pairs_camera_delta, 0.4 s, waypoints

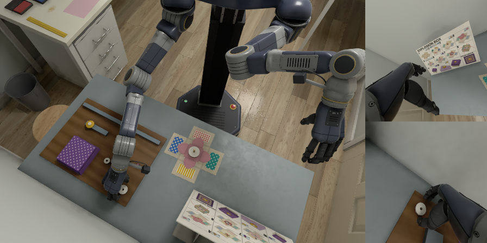R -246 270 955, -1 44 90, -49 78 -39, 52, tips 15 13 124, 24 80 125, 6 80 125, -10 40 66, -21 39 60. L 357 54 687, -1 43 90, 14 -89 43, 96, tips 15 12 123, 21 -106 124, 4 -106 125, -13 -107 122, -28 -104 102. Base. Camera 1020, 1 -44 -90

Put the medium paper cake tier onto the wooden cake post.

R: position x=-1 y=+8 z=+17 grip=-1 thumb thumb_x=+0 thumb_y=+1 thumb_z=+0 index index_x=+0 index_y=-1 index_z=+0 middle middle_x=+0 middle_y=+0 middle_z=+0 ring ring_x=+0 ring_y=+0 ring_z=+0 little little_x=+0 little_y=+0 little_z=+0 | L: position x=+0 y=+0 z=+0 rotation rx=+0.0 ry=-0.1 rz=+0.0 | base forward=+0 left=+0 turn_left=+0.0
